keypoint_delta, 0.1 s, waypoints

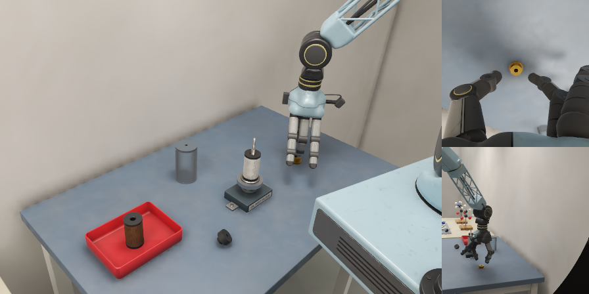R 258 590 984, 0 100 0, -12 0 -99, 55, tips 0 -41 176, 30 124 158, 0 38 178, -30 124 157. Camera 1453, 3 53 85, 100 -5 0

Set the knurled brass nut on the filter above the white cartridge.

R497525499498501489500501510t500505500i500501499m500495500r500500500
